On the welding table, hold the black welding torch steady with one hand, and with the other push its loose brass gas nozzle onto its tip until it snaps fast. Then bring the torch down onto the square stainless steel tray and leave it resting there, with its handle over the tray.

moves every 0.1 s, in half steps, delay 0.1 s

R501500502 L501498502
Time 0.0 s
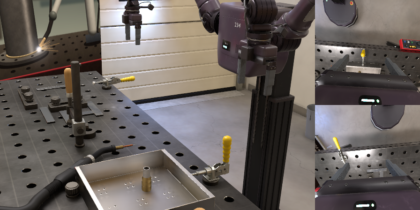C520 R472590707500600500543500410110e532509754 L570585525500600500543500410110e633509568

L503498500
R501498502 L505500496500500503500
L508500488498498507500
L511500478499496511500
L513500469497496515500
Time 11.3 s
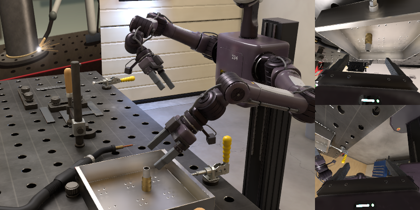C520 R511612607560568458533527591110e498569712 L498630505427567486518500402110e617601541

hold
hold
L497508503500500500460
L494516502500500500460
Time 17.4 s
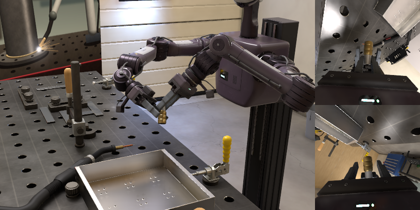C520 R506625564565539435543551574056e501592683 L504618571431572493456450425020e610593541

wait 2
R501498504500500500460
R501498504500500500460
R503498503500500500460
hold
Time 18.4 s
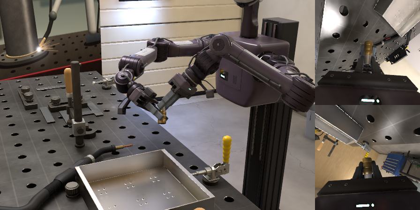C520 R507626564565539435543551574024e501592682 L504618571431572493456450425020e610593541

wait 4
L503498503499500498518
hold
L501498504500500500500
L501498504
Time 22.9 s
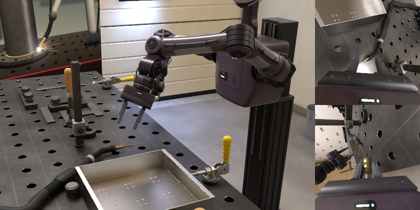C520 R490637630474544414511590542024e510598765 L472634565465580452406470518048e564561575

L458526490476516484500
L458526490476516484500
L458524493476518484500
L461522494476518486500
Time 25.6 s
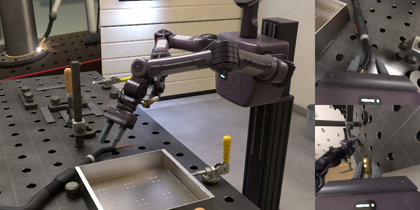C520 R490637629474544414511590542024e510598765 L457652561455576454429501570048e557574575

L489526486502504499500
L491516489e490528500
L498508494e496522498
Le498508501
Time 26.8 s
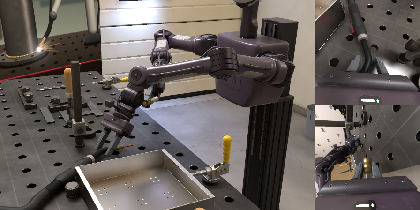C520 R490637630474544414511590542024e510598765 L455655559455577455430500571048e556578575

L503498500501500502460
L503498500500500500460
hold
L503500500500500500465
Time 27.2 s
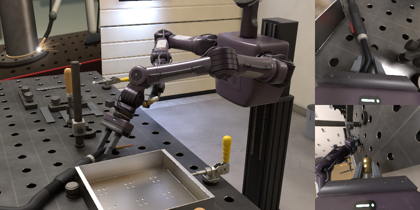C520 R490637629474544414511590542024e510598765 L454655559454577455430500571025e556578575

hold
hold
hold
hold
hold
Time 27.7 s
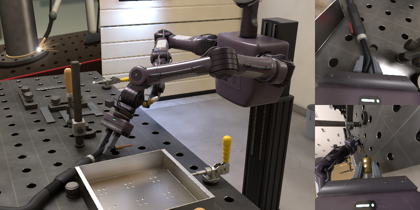C520 R490637630474544414511590542024e510598765 L454655559454577455430500572025e556578574

hold
L517496504500502500500
L529494510500506500500
L546492521500512500500
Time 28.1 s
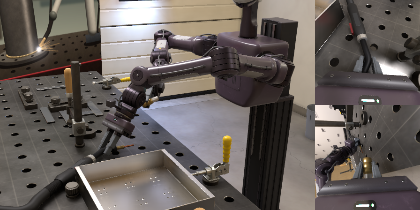C520 R490637629474544414511590542024e510598765 L457655560452577457433500574025e559577571

L557490528500516500500
L562490531500518500500
L564494533500518500500
R503498500 L562496534500518500500e545484470
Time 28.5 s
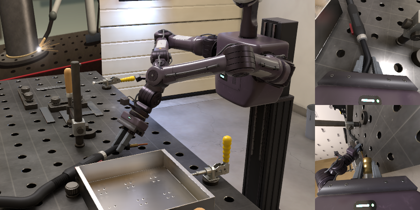C520 R490637629474544414511590542024e510598765 L469654566446576465446500584025e570573561

L559498534502518499500e544484474
L547500529502514499500
L535502520502508499500
L520500515500504500500
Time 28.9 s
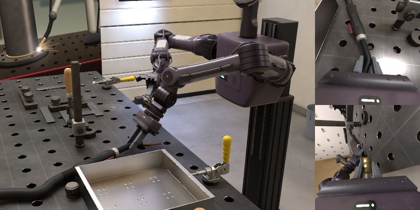C520 R490637629474544414511590542024e510598765 L478655570442576471455500589024e578571556

hold
hold
hold
hold
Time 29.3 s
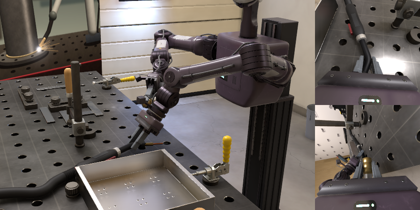C520 R490637629474544414511590542024e510598765 L479655570442576471455500590024e578570556

hold
L508500506
hold
hold
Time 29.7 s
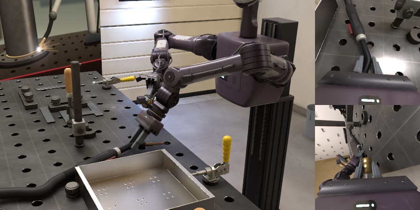C520 R490637629474544414511590542024e510598765 L479655570442576471456500590024e578570556

L508500506502502499530
hold
L508500506502500499500
hold
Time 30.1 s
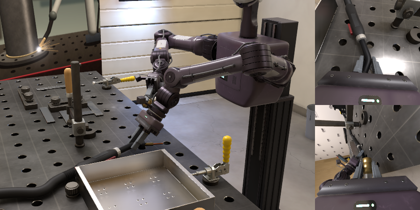C520 R490637629474544414511590542024e510598765 L479655570442576471456500590024e578571556

hold
hold
hold
L500498500
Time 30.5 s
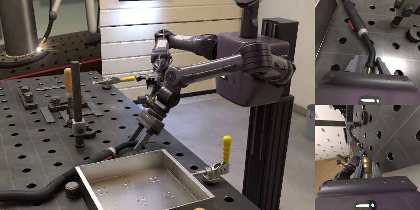C520 R490637629474544414511590542024e510598765 L480655571443577472456500590054e579571556

hold
hold
hold
L511486504
R504498499 L519474507
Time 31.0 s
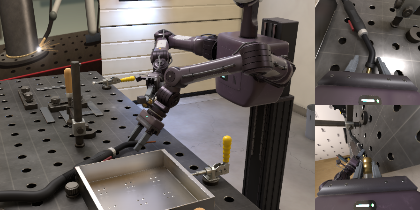C520 R490637629474544414511590542024e509598765 L481653572443577472456500590054e579570556

R510498487500502503500 L524458506498496501500
R516498469499504506500 L520452502498492501500
R524498444500508510500 L491462479500484503500
R531496422502510514500e441496401 L458478452498476504500
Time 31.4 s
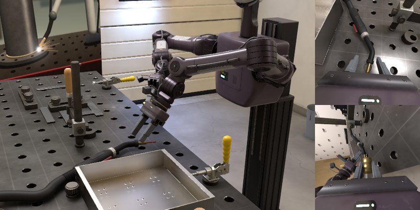C520 R494637620468542415507590542024e504598757 L481645569444575466448500585054e581567556

R537498407503512516500e438494372 L436492436495470504500
R539498403501512517500e449500360 L427496428494466505500
R540496404501512517500e465506355 L424498428494466505500
R543494407501512517500e482510353 L427496431495466507500
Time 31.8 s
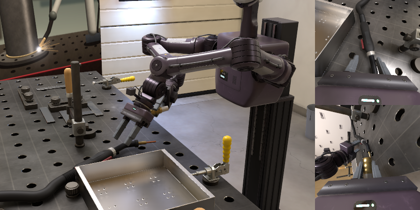C520 R502636598455539419499590543024e493598727 L464644553453573450428501569054e567570566

R544494406501512517500e500516352 L437496440495470507500
R541496406501512517500e516524359 L449496451495476504500
R541494411503512516500e529526369 L470496470497486503500
R539494421502510514500e534520391 L488496489497494503500
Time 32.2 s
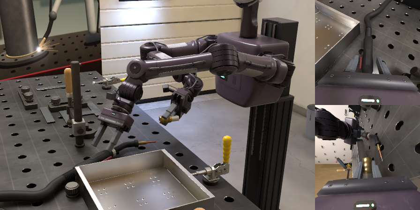C520 R509636580445534424493589545024e496603696 L454644544459571442418500558054e555577577

R531494443500506510500e530510426
R517498468499504506500
R504498489500502503500
R500498500
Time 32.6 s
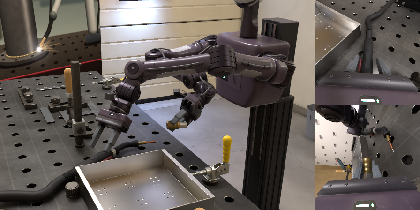C520 R514636571440531426490588546024e501605684 L454644544459570441418500557054e554577577

hold
hold
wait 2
R501498504
hold
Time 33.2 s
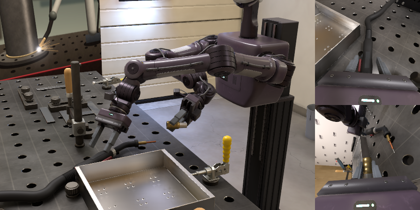C520 R513636571440531426490588546024e501605685 L454644544459570441418500557054e554577577

R501498504
hold
hold
L499504498
L492512491
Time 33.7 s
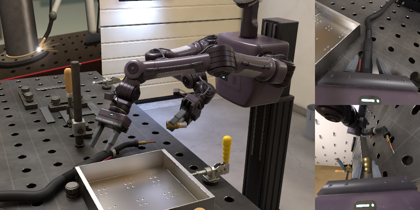C520 R513636571440531426490588546024e500605685 L453645543459570441418500557054e554578578

L487524482
L484532474e483548511
L483534473
L485532473
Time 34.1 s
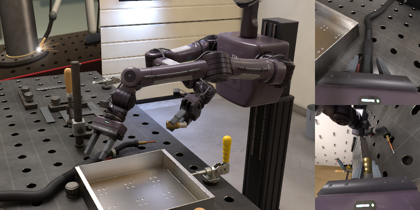C520 R513636571440532426490588546024e500605685 L449652537459570441418500557054e551585580

L489522483
L494512489
Le494526508
hold
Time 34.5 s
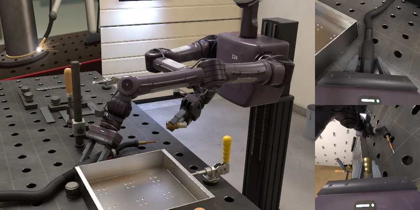C520 R513636571440531426490588546024e500605685 L447655535459570441418500557054e549591582

L506498501
hold
L505498503500500500460
L505498503500500500460
L504498502500500500460
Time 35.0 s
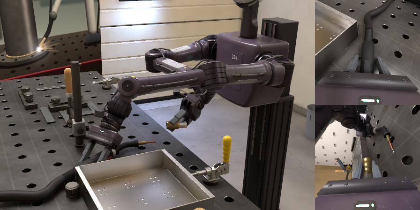C520 R513636571440531426490588546024e500605685 L447655535459570441418500557054e549591582

hold
L504498505500500500460
L505498503500500500490
L505498503500500500490
L505498503500500500490
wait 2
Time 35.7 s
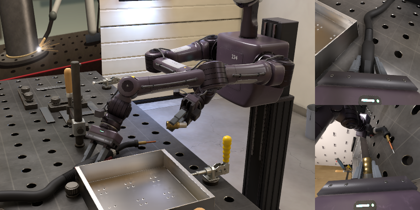C520 R513636571440531426490588546024e500605685 L447655534459570441418500557040e549591582

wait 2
L503486503
L503474503498502501500
L503448503
L499426506497504503500
L494416508495508504500
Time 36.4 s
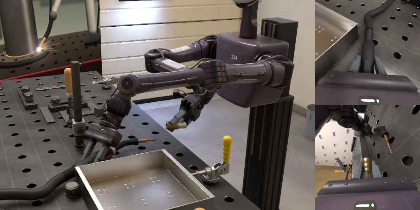C520 R513636571441532426490588546024e500605685 L447649534459570441418500557040e550587581

L489416509493512504500
L484426506490514503500
L480440507488518505500
L481458508489516506500
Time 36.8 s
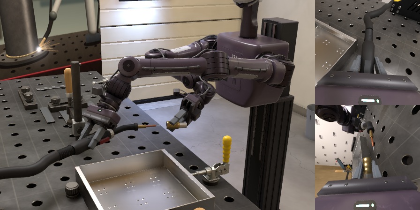C520 R513636571440532426490588546024e500605685 L443633534453566441424503564040e551581582

R503496503 L487470506492512506500
L495482507495508504500
hold
hold
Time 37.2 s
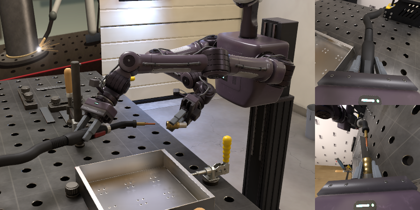C520 R513636571440532426490588546024e500605685 L441630534450564441426504567040e551580582

hold
hold
hold
hold
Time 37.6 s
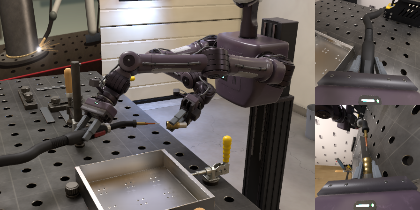C520 R513636571440532426490588546024e500605685 L441630534450564441426504567040e551580582

hold
R493496504
R481496505500498497500
R468494503500496497500
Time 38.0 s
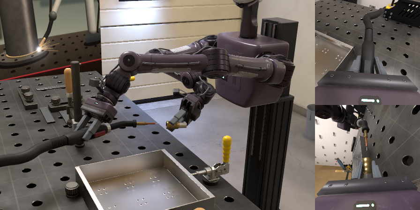C520 R512635571441532426490588546024e500604686 L441630534450564441426504567040e551580582

R460494502500496497500
R456494500
R456496497
R467496498
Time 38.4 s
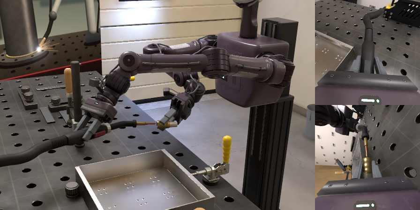C520 R501635570443533425491588546024e498599690 L441630535450564441426504567040e551580582

R480496501
R491496502
hold
hold
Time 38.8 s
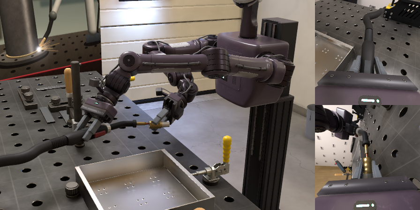C520 R498635570443533425491588546024e497598691 L441630534450564441426504567040e551580582

hold
hold
R504496505
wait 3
R497496505
R488494507
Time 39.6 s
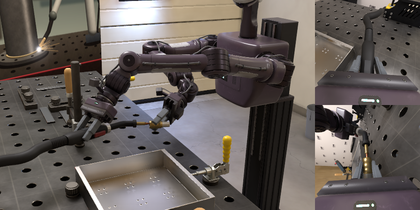C520 R498635570443533425491588546024e497598691 L441630534450564441426504567040e551580582

R478494505
R470496501
R467496501
R467494498
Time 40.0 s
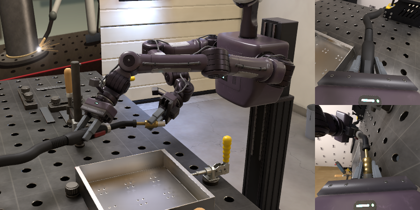C520 R492635570443533425491588546024e496596694 L441630534450564441426504567040e551580582

R469494500
R473494502e501486504
R474496503e500486503
R468494503e500494503
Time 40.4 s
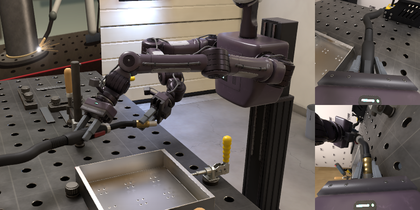C520 R487634569444533425491588546024e496593695 L441629534450563440425503566040e550580583

R467494501e500498500 L505496512
R469494500e502502499
R472492500
hold
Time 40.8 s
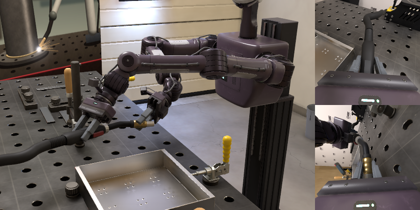C520 R485634569445534424491588546024e496593696 L440629533450562439424502564040e550581584

hold
hold
R484492500
R493494501
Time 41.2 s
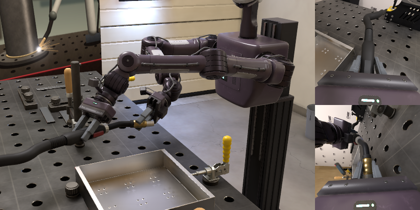C520 R485634569445534424491588546024e496593696 L440629533451563440424502565040e550581584

R503494500
R511496501
R514496501
R517496502
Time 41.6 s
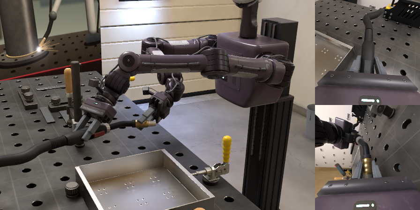C520 R487634569443533425491588546024e496594694 L441630534450564441426503567040e551580582

R514496504
hold
hold
R509498505501498502524
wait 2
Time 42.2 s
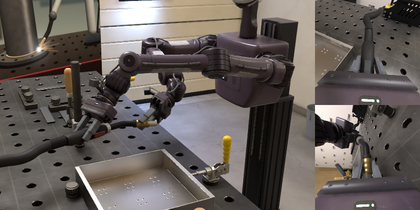C520 R487634569442533425491588546024e496594694 L441630535450564442426503567040e551580581

hold
R509498505500500500500
hold
hold
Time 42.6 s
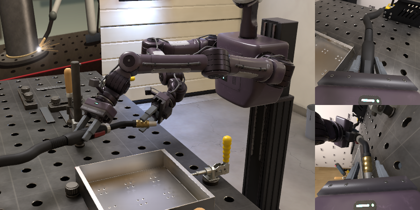C520 R488634569442533425491588546048e496595694 L441630534450563441426504567040e551580582

hold
R510492515
R520486530
R531480550
R536474566 L505492506
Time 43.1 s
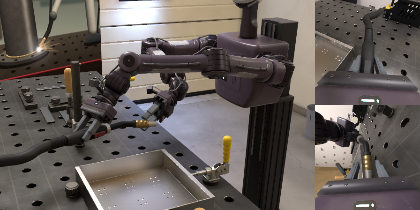C520 R492632575443533425490588546048e495595698 L441630534450563441426504567040e551580582

R532474573e490502547 L511492494498506501500
R521480569 L521492478498508501500
R513486547 L533492455501510502500
R506494526 L540492438503512500500
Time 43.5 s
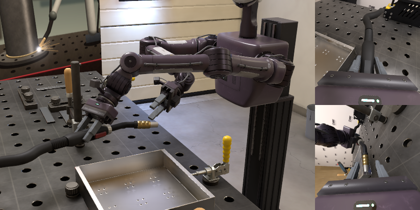C520 R496628588443533425490588546048e493596708 L443630530449564442428504569040e555578575

R503496510 L545492432503512500500e539490450
L546494430503512500500
L546492430503510500500
L546490430502508499500
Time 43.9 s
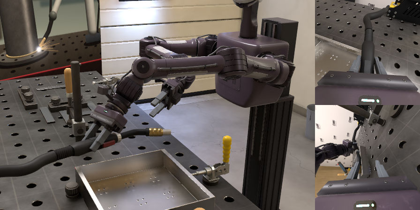C520 R496628589443533425491588546048e493596709 L453630512445567450434502575040e566576564

L548488432500508500500
L548490432501508502500
L544498443501506502500
R504496505 L537506457501504502500
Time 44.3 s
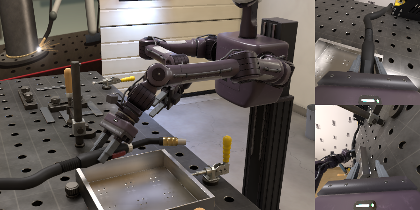C520 R496628589443533425491588546048e493596709 L460631498442568455439502579040e572578557

L522514476
L514522491
L507522502
L507514505
